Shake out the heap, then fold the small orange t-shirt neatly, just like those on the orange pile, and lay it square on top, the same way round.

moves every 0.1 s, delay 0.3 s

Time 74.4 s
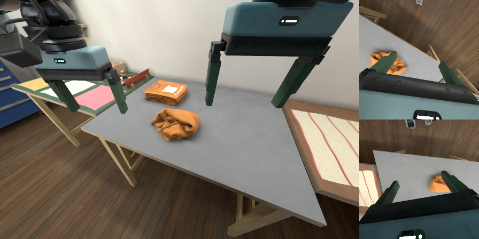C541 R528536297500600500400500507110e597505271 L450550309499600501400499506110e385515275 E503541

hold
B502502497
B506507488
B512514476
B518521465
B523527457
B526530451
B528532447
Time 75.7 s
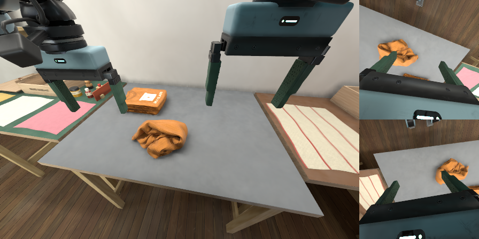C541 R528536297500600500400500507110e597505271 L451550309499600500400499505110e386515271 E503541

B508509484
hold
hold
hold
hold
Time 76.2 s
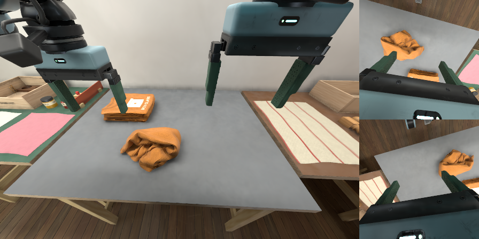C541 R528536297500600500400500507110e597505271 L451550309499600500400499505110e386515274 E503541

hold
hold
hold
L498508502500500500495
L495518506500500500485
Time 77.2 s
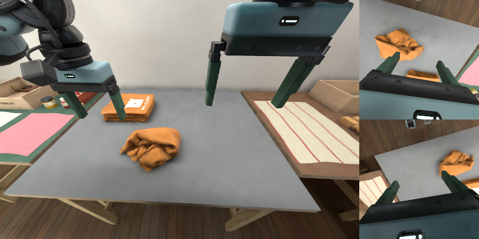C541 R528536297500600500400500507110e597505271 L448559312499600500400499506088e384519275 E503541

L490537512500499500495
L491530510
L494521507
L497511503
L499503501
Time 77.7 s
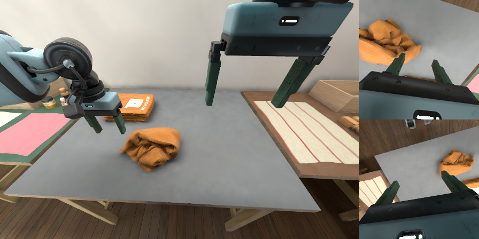C541 R528536297500600500400500507110e597505271 L443580319500600500400500505070e379530276 E503541

hold
hold
L501501500500496500500
L501503500500492500497e500496499
L501504500500487500500
L501504500500483499495
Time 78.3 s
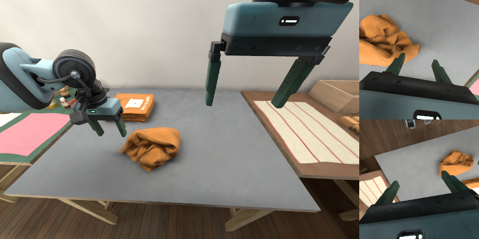C541 R528536297500600500400500507110e597505271 L441584320500600500400500504070e379533276 E503541

L501506499500482500500
L500506499500482500500
L501506500500482500500
L501506500500481500496
L501506500500482500500
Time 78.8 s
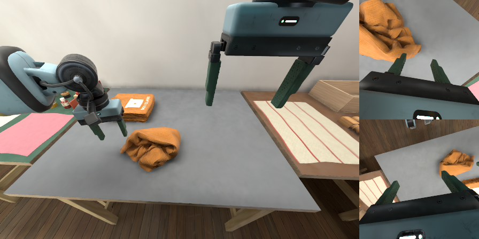C541 R528536297500600500400500507110e597505271 L442586320500600500403500476064e379532276 E503541

L501506500500482500500
L501505500499482500500
L501505500499482500496e500499500
L501506500500482500500e501497500
L501506500500482500497
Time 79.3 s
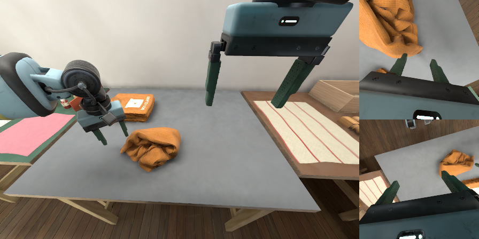C541 R528536297500600500400500507110e597505271 L442590320500600501417500444060e379533276 E503541

L501505500500482500500
L501505500500482500500
L501506499500482500500
L501506499500482500496
L501506500500482500500
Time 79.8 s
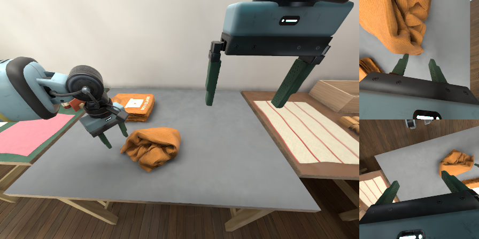C541 R528536297500600500400500507110e597505271 L443592320500600500441500419053e379533277 E503541

L500506500500482500500
L500505500500486500500
L500503500500490500500
L501501500500495500500
hold
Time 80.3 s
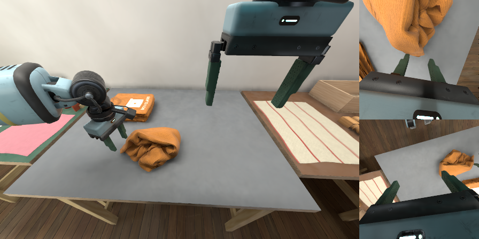C541 R528536297500600500400500507110e597505271 L443596320500600500471500404049e379534277 E503541

L500500500
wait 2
L500503499500498500500
L501507499500497500500
L501511498500496500500e501501501
L502513498500494500500e501500501
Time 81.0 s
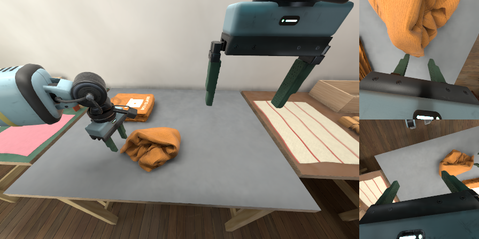C541 R528536297500600500400500507110e597505271 L443596320500600500477500403049e379535277 E503541

L502514498500493500500
L502515498500494500500
L501512498500496500500
L501508498500497500500
L500504499500498500500
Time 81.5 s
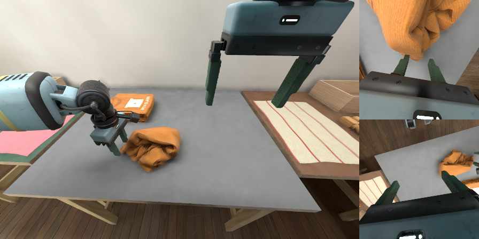C541 R528536297500600500400500507110e597505271 L444602319500600500487500401049e380536278 E503541

hold
hold
L500500500500500500487
hold
hold
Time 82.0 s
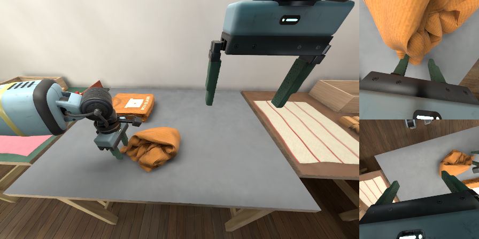C541 R528536297500600500400500507110e597505271 L444606318500600500492500400049e380537278 E503541

hold
L500500500500500500488
hold
L500500500500500500490
L500501500499500500490
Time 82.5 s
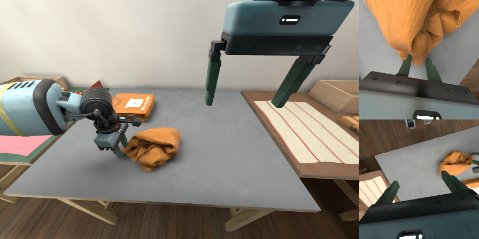C541 R528536297500600500400500507110e597505271 L444606318500600501492501400029e380537278 E503541

L500501500499500500497
L500500499500500500500
hold
L500500500
hold
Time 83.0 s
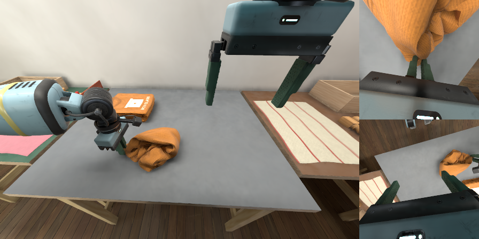C541 R528536297500600500400500507110e597505271 L445606318500600500492500400011e380537278 E503541

L500500500500500500494
L500500500500500500494
hold
hold
hold
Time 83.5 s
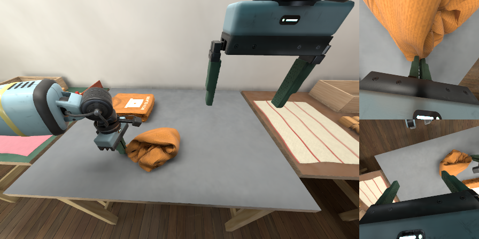C541 R528536297500600500400500507110e597505271 L445606318500600500492500400004e380537278 E503541

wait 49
R500499500 L500499500
R500494500e499505507 L500495500e498504499
R500488499e498505511 L500489500e498504499
R500484500e497500510 L500484501e498499498
R500480500501500500500e496495507 L500479500e499494498
R500475499e494492506 L500474500501500500500e499491498
R500473499e493490505 L500474500e500490498
R500477500e494488503 L501477500e501489498
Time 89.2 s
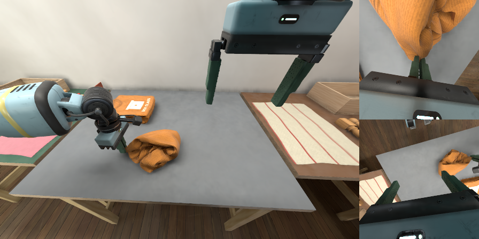C541 R528536298500600500400500507110e596510275 L445606319500600500492500400004e379543279 E503541

R499482500e496488502 L501481500e501488499
R500482500e497486501 L500482501e501487498
R500479500e498481499 L500478500e501485498
R500477499e499478497 L500477500e501483497
R500477499e499477496 L500477500e501481497
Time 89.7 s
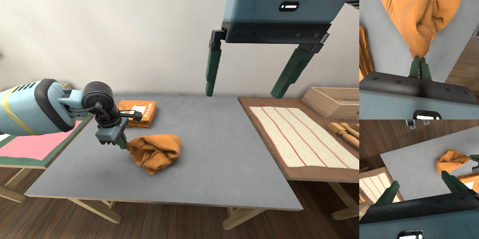C541 R528533300500600501400499507110e593515280 L445603322500600501492501400004e380547281 E503541

R500478500501500500500e499477495 L500478500e501481497
R500479500e499479496 L500479501e501482497
R500479499e499480496 L500480500501500500500e501483496
R500478499e498478495 L500478500e502481495
R500478499e498477494 L500477500e503480495
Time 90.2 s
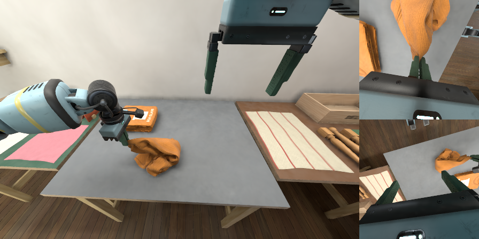C541 R528534305500600502400500507110e593516283 L445604327500600501492501400004e381551284 E503541

R500478500e498477493 L500477500e504480495
R500478500e497477493 L501477500e504480494
R499479500e497479492 L500479500e504480493
R499482501e497480491 L500483499e505482493
R500487502e497483491 L500487499499500499500e506484492
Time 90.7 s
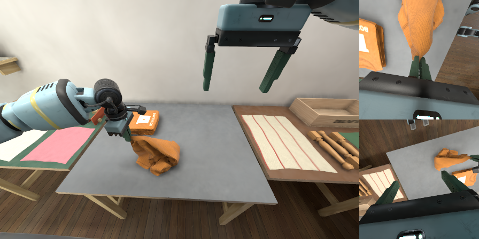C541 R529536311500600502400500507110e592518286 L445605334500600502492502400004e383554288 E503541

R501493502499500500500e498488491 L500493500e507489492
R500499503498500500500e499495495 L500500500499500500500e505498496
R500503503 L500504499e502504500
hold
hold
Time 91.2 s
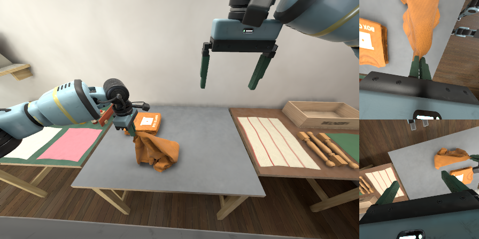C541 R530541323500600501400500507110e591522293 L446610345501600501492501400004e386559295 E503541

L500496500
hold
hold
hold
hold
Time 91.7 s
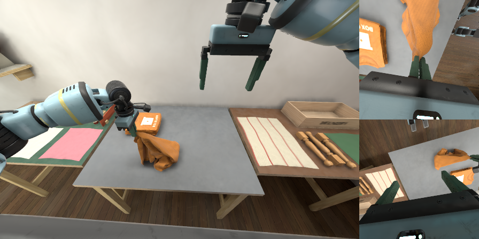C541 R530542324500600500400500507110e591523294 L446612345500600500492500400004e387560296 E503541

R500499499
hold
hold
hold
hold
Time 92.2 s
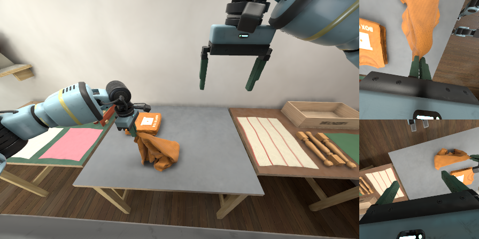C541 R530542324500600500400500507110e591522293 L446612345500600500492500400004e387560296 E503541

hold
R503502500499503502500 L503491500500500498500
R506506501499506505496e513501495 L507482499499500495500
R509510501498509507500e521502491 L512473499499501493500
R511511501497511509495e525501488 L514466499500501491500
R512512502497512510500e527502486 L515463499500500490500
R512512502497513510497e526504486 L514462498499500490500
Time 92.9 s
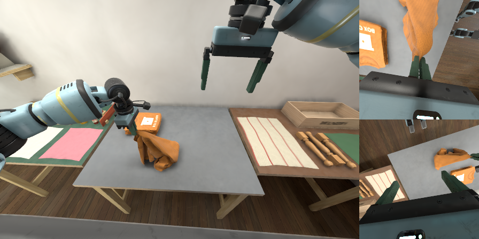C541 R531544324496600499401497511108e594523292 L448609345504600500492500400004e387559296 E503541

R511512502497513510500e524509488 L515462498499500490500
R510513502497513510497e522513490 L515463499499500490500
R509512503497513510500 L515463499499500490500
R508510503497513510497 L514462499499500490500
R507510503497513510500 L514463499499500490500
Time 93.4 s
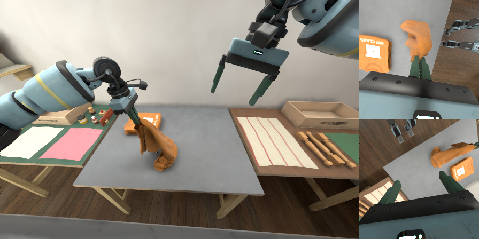C541 R537551325478598497408481534100e607526286 L455589344521598499492501400004e387554296 E503541

R506510503497513510497 L514462499500500489500
R505509503497512509500 L514463498500500489500
R503509503497512509500 L514463498500500490500
R501509503495512510500 L514463499499500490500
R501509503493511510495 L514463499499500489500
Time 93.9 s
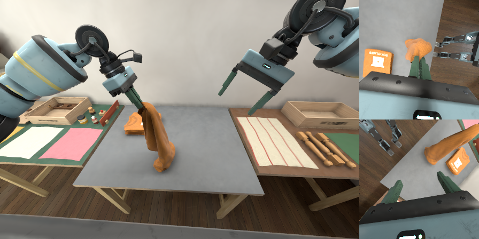C541 R541557327460591499424467557091e618534280 L463569344540592498492501400004e389549298 E503541

R501508503492510509500 L514463499500500489500
R500508502491509509500 L514463498500501489500
R500508502491509510500 L513464498499500488500
R500507502491509510495 L513463498499500488500
R501506502490509510500 L513463498499500489500e507489502
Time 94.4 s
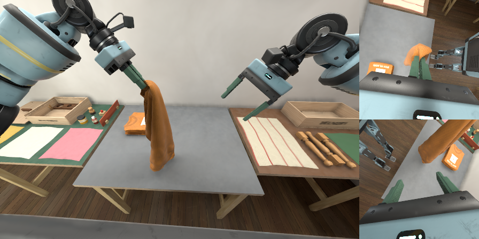C541 R542562329444583500445463575086e624541276 L471549343557582497492502400004e392544299 E503541

R501507503490509510500 L513463499499500489500e507488502
R500507503491509510500e506508493 L513462499500500488500
R500507503491509509496 L513463499500500488500
R499505503491509509500 L513462498500500488500
R500507503490509510497 L513465499499500489500
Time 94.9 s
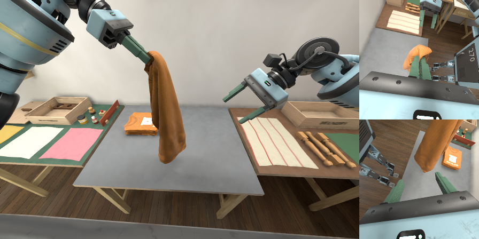C541 R542566330429571497466469589081e627547273 L478529342573568496492502400004e396539301 E503541

R500506503490509510500 L512463499499500489500
R499505503490510510500 L512462498499500489500
R499504503491510510500 L512463498499500488500
R500504503491509509496 L512464498500500489500
R500503503492507507500 L509470499500499491500
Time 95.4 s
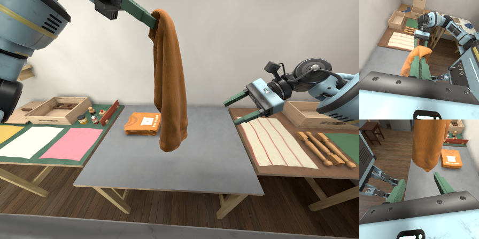C541 R542570332417556499486482597074e630552270 L485509342586551495493503400004e402534303 E503541

R499502502495505506500 L506479499500500493500
L503490500500500496500
R499500500499501501500
R500500500
hold
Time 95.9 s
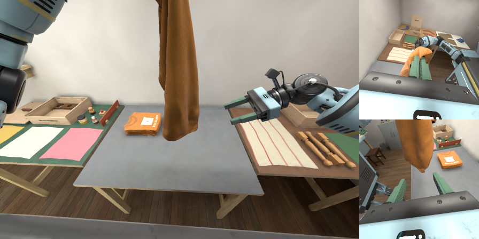C541 R542572333410543505503496600070e632557266 L491492341593535495493503400004e407530304 E503541

hold
hold
hold
hold
hold
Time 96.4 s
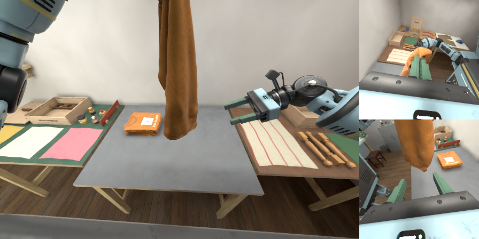C541 R542572333410542505504497600070e632557266 L491491341594534495494504400004e408530304 E503541

hold
hold
hold
hold
hold
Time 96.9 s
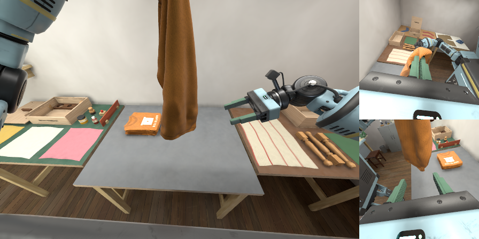C541 R542572333410542505504497600070e632557266 L491491341594534495494504400004e408530304 E503541

hold
hold
hold
hold
hold
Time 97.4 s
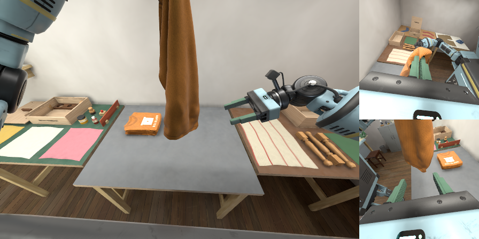C541 R542572333410542505504497600070e632557266 L491491341594534495494504400004e408530304 E503541

hold
hold
hold
hold
hold
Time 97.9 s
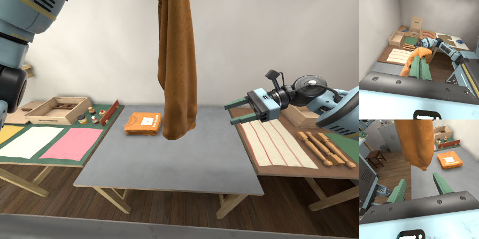C541 R542572333410542505504497600070e632557266 L491491341594534495494504400004e408530304 E503541

hold
hold
hold
hold
hold
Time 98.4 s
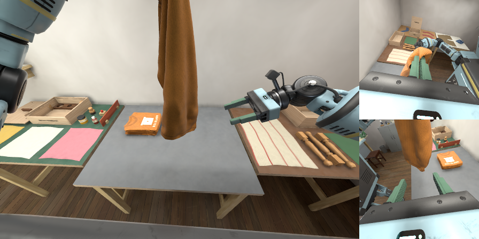C541 R542572333410542505504497600070e632557266 L491491341594534495494504400004e408530304 E503541

hold
hold
hold
hold
hold
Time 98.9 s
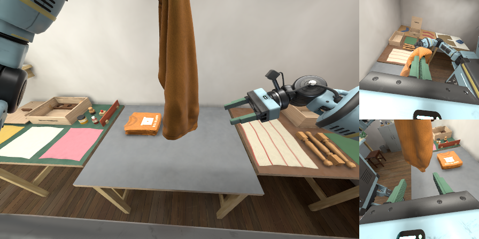C541 R542572333410542505504497600070e632557266 L491491341594534495494504400004e408530304 E503541

hold
hold
hold
hold
hold
hold
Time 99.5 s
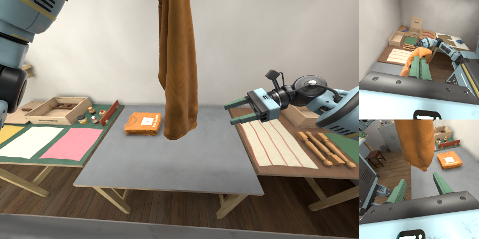C541 R542572333410542505504497600070e632557266 L491491341594534495494504400004e408530304 E503541

hold
hold
hold
hold
hold
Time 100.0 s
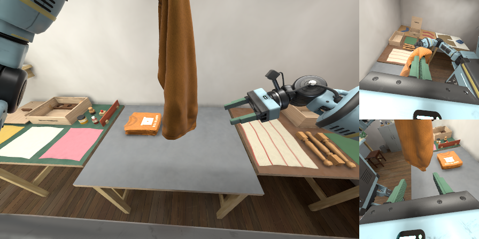C541 R542572333410542505504497600070e632557266 L491491341594534495494504400004e408530304 E503541

hold
hold
hold
hold
hold
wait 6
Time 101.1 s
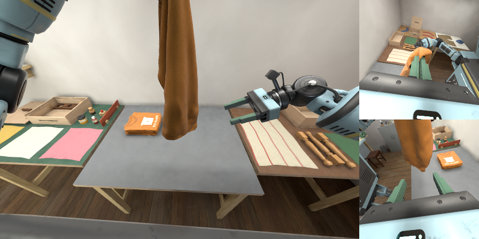C541 R542572333410542505504497600070e632557266 L491491341594534495494504400004e408530304 E503541

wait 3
E500496
E500476
E500445
E500417
E499406
